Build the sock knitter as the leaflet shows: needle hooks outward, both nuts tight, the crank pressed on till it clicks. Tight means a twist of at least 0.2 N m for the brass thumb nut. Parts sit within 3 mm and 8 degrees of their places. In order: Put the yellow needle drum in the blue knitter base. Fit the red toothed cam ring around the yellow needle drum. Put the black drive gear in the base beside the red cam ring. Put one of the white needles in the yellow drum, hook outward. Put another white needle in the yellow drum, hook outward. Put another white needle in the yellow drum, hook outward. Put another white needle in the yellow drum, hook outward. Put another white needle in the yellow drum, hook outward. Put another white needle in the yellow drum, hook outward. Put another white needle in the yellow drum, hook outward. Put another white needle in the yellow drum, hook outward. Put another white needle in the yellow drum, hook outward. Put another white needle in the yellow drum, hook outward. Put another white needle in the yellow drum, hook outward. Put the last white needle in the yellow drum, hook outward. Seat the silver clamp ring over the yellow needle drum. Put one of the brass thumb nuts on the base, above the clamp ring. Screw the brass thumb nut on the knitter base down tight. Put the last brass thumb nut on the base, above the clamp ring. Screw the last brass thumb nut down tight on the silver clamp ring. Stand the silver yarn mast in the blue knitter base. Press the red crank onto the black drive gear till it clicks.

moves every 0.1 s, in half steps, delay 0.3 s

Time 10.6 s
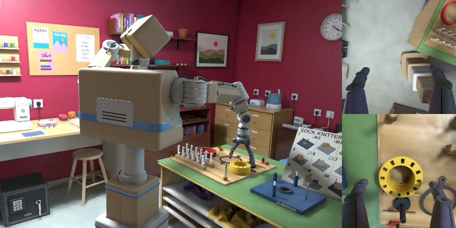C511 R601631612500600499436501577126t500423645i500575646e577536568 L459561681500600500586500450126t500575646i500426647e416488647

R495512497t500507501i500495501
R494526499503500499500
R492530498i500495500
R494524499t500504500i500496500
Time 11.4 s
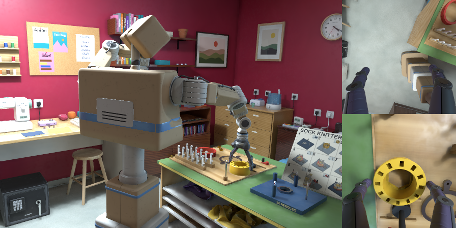C511 R600638613500600500436500577119t500432646i500568647e575541569 L459561681500600500586500450126t500575646i500426647e416488647

Rt500503500i500496500
Rt500503500i500496500
Rt500503500i500501500
Rt500499500i500499500
Rt500510502i500482502
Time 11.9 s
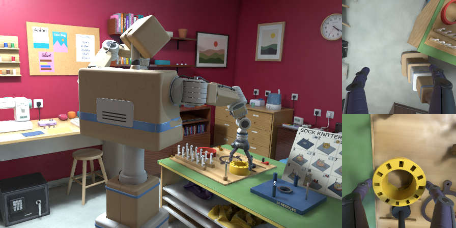C511 R600638613500600500436500577109t500437646i500563647e576541569 L458561681500600500586500450126t500575646i500426647e416488647

Rt500522502i500464501
Rt500531501i500452497
Ri500454497
Rt500532500i500453496
R498492495
R498470490
R499450479
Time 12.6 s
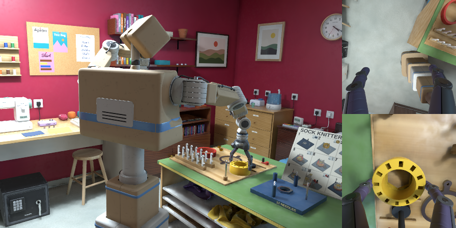C511 R600638613500600500436500577105t500439647i500560647e576541569 L458561681500600500586500450126t500575646i500426647e416488647

R507452441
R513464402
R517474381 L498498495
R517482377
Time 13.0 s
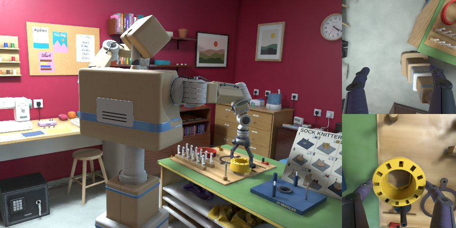C511 R601631608501600500436500577105t500439647i500560647e584534561 L458561681500600500586500450126t500575646i500426647e416488647

R520486380
R524486380
R538484387499498502500
R555484394
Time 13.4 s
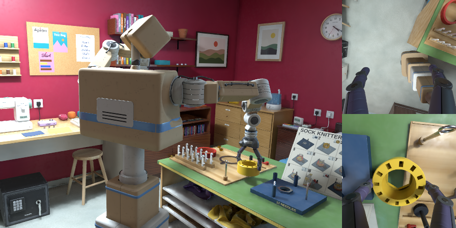C511 R606627582501600501436500577105t500439647i500560647e596529535 L459561681500600500586500450126t500575646i500426647e416488647

R576486411
R591488429
R589494446498500499500
R580504457
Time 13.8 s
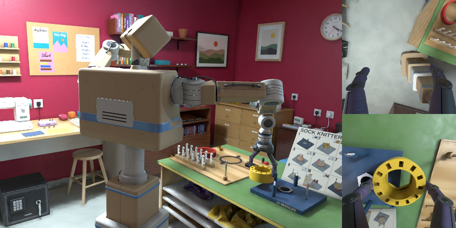C511 R618625559500600501435499576105t500439647i500560647e598528515 L459561681500600500586500450126t500575646i500426647e416488647

R550518476
R521528490
R504518497
hold
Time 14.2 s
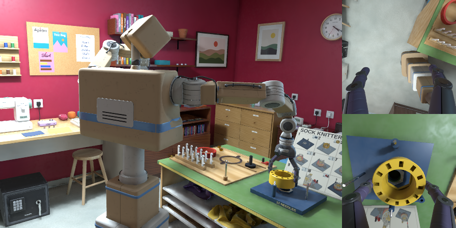C511 R635627550499600501435499576105t500439647i500560647e599530518 L459561681500600500586500450126t500575646i500426647e416488647

hold
hold
hold
hold
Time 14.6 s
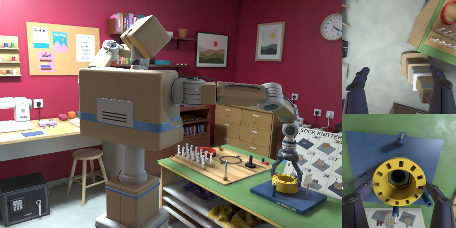C511 R636630549500600500436500576105t500439647i500560647e598532519 L459561681500600500586500450126t500575646i500426647e416488647

R495494502
R496494504
R496494503
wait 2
R497496496500498500500
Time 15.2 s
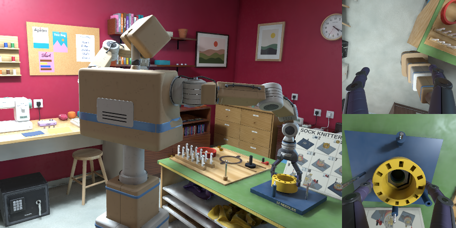C511 R636630550500600500436500576105t500439647i500560647e598532519 L459561681500600500586500450126t500575646i500426647e416488647

R499498493
R501500494501498498500
R499500497
R496500498
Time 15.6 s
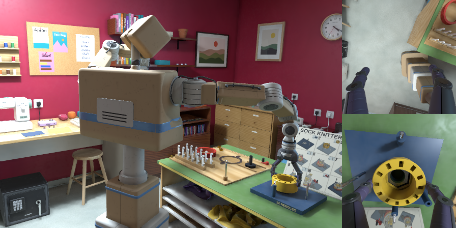C511 R636630549500600500435500576105t500439647i500560647e598532519 L459561681500600500586500450126t500575646i500426647e416488647

R496502498
R496502498
R496500500
R496500500
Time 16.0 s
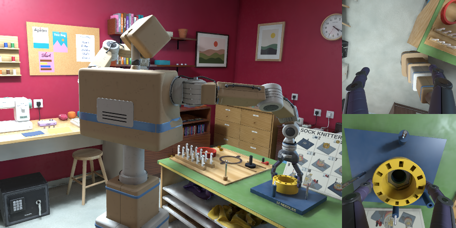C511 R637631549501600500434500575105t500439647i500560647e598533519 L459561681500600500586500450126t500575646i500426647e416488647

R496504498
R496504498
R496502498
hold
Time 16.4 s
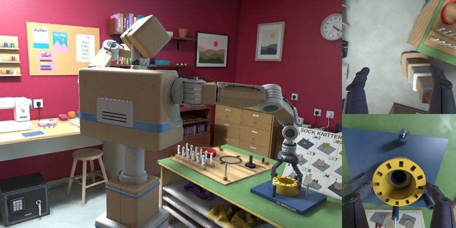C511 R636633549501600500434500575105t500439647i500560647e598533519 L459561681500600500586500450126t500575646i500426647e416488647

hold
R497498501t500516501i500476501
Rt500500499i500500501
Rt500498500i500502500
Rt500496500i500504500
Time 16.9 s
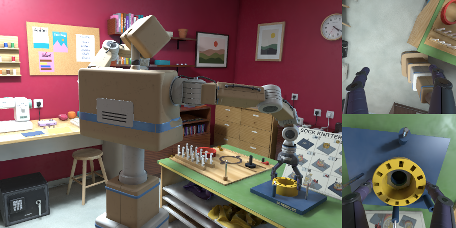C511 R636634549501600500434500575105t500439647i500560647e598534520 L459561681500600500586500450126t500575646i500426647e416488647

Rt500492501i500508500
R496496498t500492500i500509500
Rt500496500i500505500
hold
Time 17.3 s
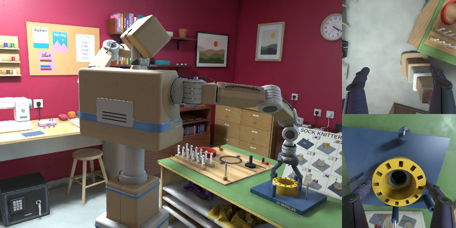C511 R637634549501600501434500575115t500433646i500565647e598534520 L459561681500600500586500450126t500575646i500426647e416488647

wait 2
R496488498
R496474498
R496466498
R496466498
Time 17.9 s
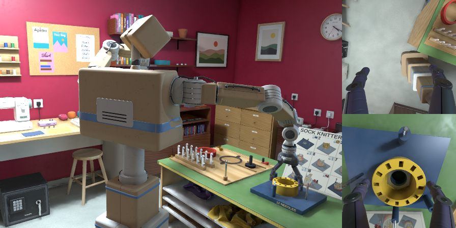C511 R637634549501600500434500575124t500429646i500570647e598534520 L459561681500600500586500450126t500575646i500426647e416488647

R496474498
R496486500
hold
hold
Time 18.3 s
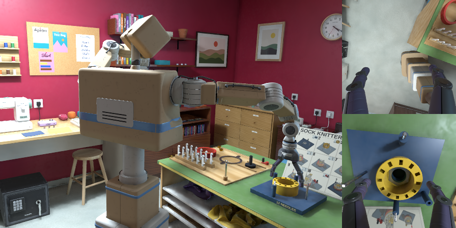C511 R637628549501600501434500575124t500429646i500570647e599531518 L459561681500600500586500450126t500575646i500426647e416488647

R494476508500498500500t500493498i500507498
R489460521500496500500t500484492i500516492
R477468551500492500500
R465484583497488501500t500490494
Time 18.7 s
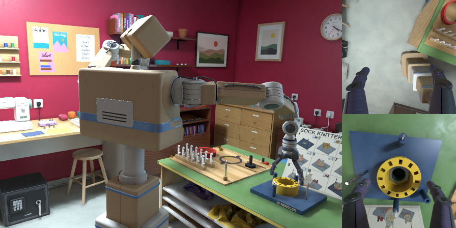C511 R636627549501600500434500575124t500429646i500570647e599530518 L459561681500600500586500450126t500575646i500426647e416488647

R461494597497486501500i500505497
R459498600500484500500
R462498589500486500500
R469498572500488500500
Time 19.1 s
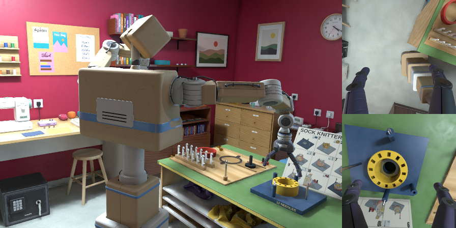C511 R633622560501600500430500571126t500414639i500584640e598528524 L459561681500600500586500450126t500575646i500426647e416488647

R474498556502490501500
R481496538502494501500
R489496517
hold
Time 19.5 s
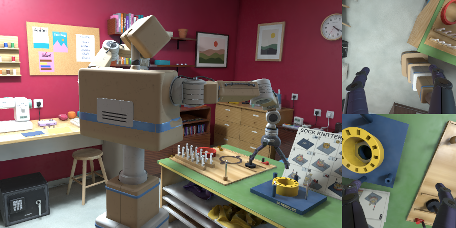C511 R625622582500600499422500563126t500413638i500586639e594530543 L459561681500600500586500450126t500575646i500426647e416488647

hold
hold
R496496498
B500500501
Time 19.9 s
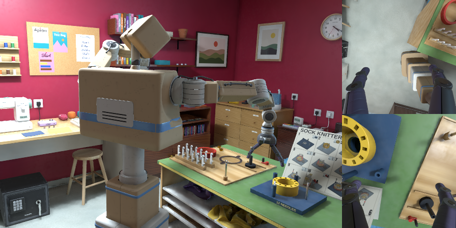C511 R623622586500600500421500562126t500413638i500586639e593530545 L459561681500600500586500450126t500575646i500426647e416488647

B500501510
B501502525
B501503541
B501505554
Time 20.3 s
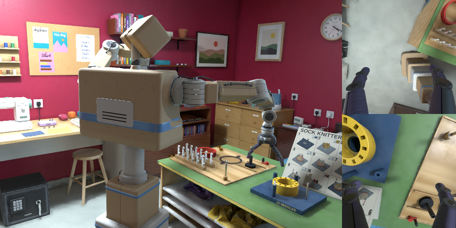C511 R623622588500600500420500561126t500413638i500586639e593530547 L457561681500600500587500451126t500575646i500426647e415488647

B502506562
B502506564
B502505559
B501504551
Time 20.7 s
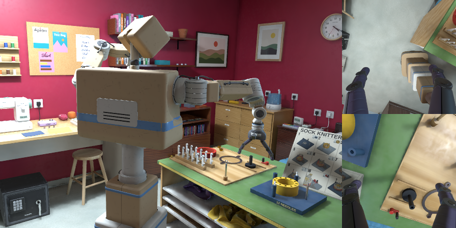C511 R615622609500600500413500550126t500413638i500586639e591530562 L438561681500600500593500463126t500575646i500426647e403488642

B501503537
B501502520
B500501511
B501501520
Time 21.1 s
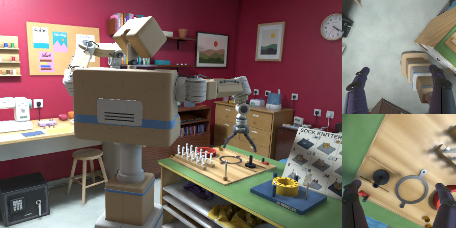C511 R601622635500600500406500535126t500413638i500586639e585530586 L415561677500600500598500478126t500575646i500426647e386488632

B502502536
B502504549
B503505558
B504505563
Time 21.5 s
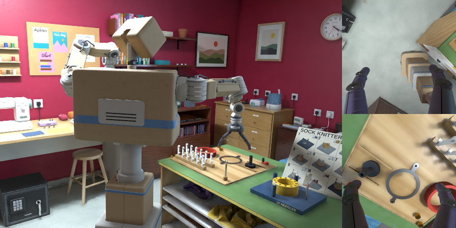C511 R594622647499600500404499527126t500413638i500586639e581530598 L405561673499600500599500486126t500575646i500426647e378488626

B503504561
B502504555
B502503542
B502502525
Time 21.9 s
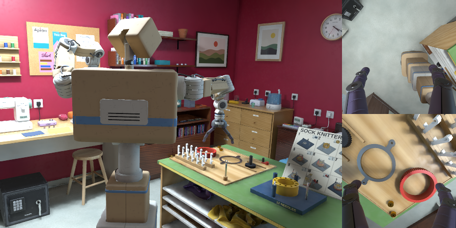C511 R571622672500600500400500509126t500413638i500586639e568530621 L381561663500600500600500504126t500575646i500426647e364488611

hold
hold
hold
hold
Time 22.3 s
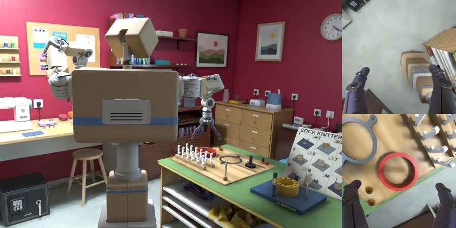C511 R560622682500600500400500501126t500413638i500586639e561530631 L371561657500600500599500513126t500575646i500426647e358488604

hold
R498524496
R500550496
R503554496
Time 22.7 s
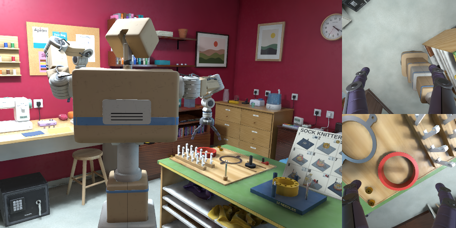C511 R561622681500600500400500501126t500413638i500586639e561530631 L372561657500600500599500513126t500575646i500426647e358488604

R501544497
R500524496
R498504496
hold
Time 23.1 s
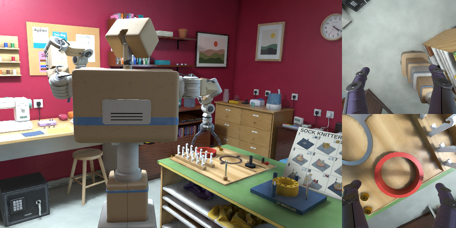C511 R561634681500600499400500501126t500413638i500586639e558538632 L372561657500600500599500513126t500575646i500426647e358488604

hold
R498510496t500506504i500494504
R498524496502498499500
R497528495i500494504
R496520497t500504503i500493504
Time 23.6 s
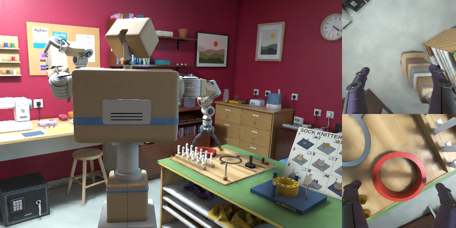C511 R561635682500600500400500501126t500413638i500586639e557539633 L372561657500600500599500513126t500575646i500426647e358488604

R498510496t500503502i500494503
Rt500504502i500493503
R497496495t500504502i500494502
Rt500504502i500500501
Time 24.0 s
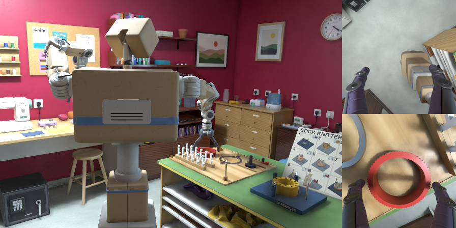C511 R561641682500600500400500500126t500419643i500579644e554543633 L372561657500600500599500513126t500575646i500426647e358488604

Rt500503502i500502500
Rt500502501i500498501
Rt500508503i500483505
Rt500517505i500468507
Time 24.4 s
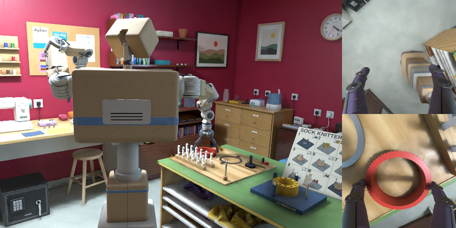C511 R561641682500600500400500500126t500424646i500576646e555543633 L372561657500600500599500513126t500575646i500426647e358488604

Rt500525506i500459506
hold
Rt500526506i500461504
hold
Rt500525506
hold
R497482490
R502456486500502500500
R516446461500508500500
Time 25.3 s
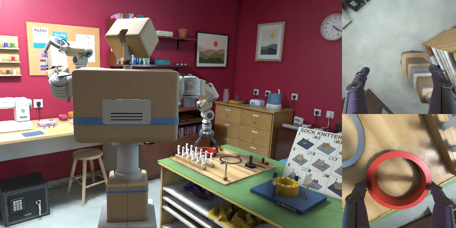C511 R561641682500600500400500500126t500426646i500571647e554543633 L372561657500600500599500513126t500575646i500426647e358488604

R535456421498514501500
R548470394498518501500
R552478383501520502500e597478408
R554482382501522502500
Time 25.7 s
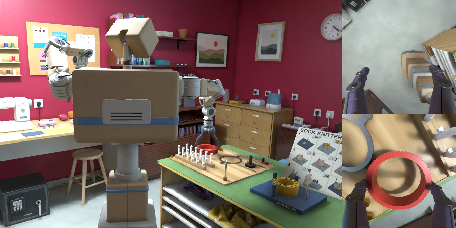C511 R565633673501600500400501505126t500426646i500571647e569536625 L372561657500600500599500513126t500575646i500426647e358488604

R550486384498522501500
R552486383498520501500
R553486385498520501500
R555486384498522501500
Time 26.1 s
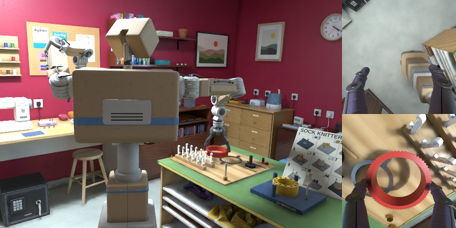C511 R577630648501600501402501521126t500426646i500571647e589532603 L372561657500600500599500513126t500575646i500426647e359488604

R553486385498520501500
R552486383498520501500
R552486383498520501500e501504384
R553486385500522500500e495496389
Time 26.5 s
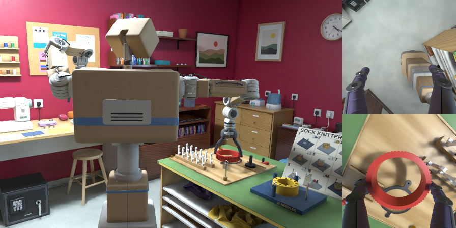C511 R589627624501600501407500536126t500426646i500571647e597532576 L372561657500600500599500513126t500575646i500426647e359489604

R553486385500522500500
R550484389500520500500
R545486400500518500500
R538488419497514499500
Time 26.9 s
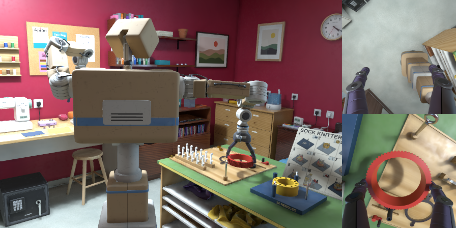C511 R601625598500600501414500551126t500426646i500571647e595531551 L372561657500600500599500513126t500575646i500426647e359489605

R527492440497510499500e486496467
R516494461499508498500
hold
hold
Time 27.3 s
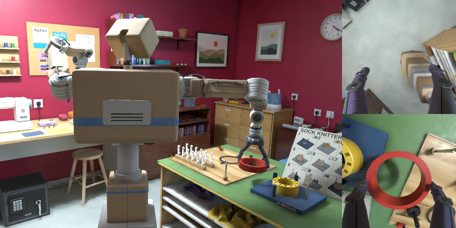C511 R609623581500600500420500560126t500426646i500571647e591528537 L372561657500600500599500513126t500575646i500426647e359489605

hold
hold
R499496498
R500496500
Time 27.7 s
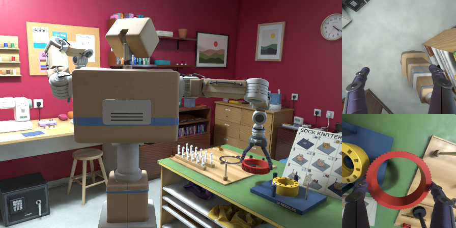C511 R610623579501600500421501561126t500426646i500571647e590528536 L372561657500600500599500513126t500575646i500426647e359489605

hold
hold
hold
R499492498e504478513 L498492496
R499478498e508432525 L498480496e503482501
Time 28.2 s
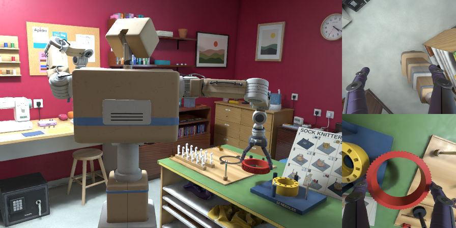C511 R611623579501600500421501561126t500426646i500571647e590528536 L372561657500600500599500513126t500575646i500426647e359489605

R497462499e509400536 L498464496e503464501
R497452499e506394539 L497454499e505456502
R497450499e504400540 L496452497e505456502
R498456496e504414540 L498460496e501460502
